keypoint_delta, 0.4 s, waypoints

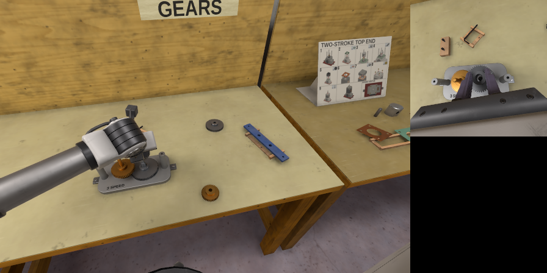R -209 437 410, -22 78 59, 93 0 36, 28. Base. Camera 555, 0 68 73, 100 0 0

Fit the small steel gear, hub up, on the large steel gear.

R499535500527500510477500490 B499500500
